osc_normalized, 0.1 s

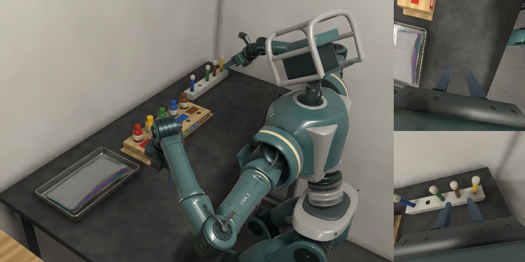R 559 -474 109, 76 -3 -65, -4 -100 1, 36. L 307 361 171, 17 -20 -96, -98 1 -18, 38. Base. Camera -274 1147 1031, 42 -69 -58, -84 -54 4

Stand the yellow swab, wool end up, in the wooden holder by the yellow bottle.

[0.026, -0.064, -0.011, 0.000, 0.000, 0.000, 0.34, 0.000, 0.000, 0.000, 0.000, 0.000, 0.000, 0.30, 0.000, 0.000, 0.000]
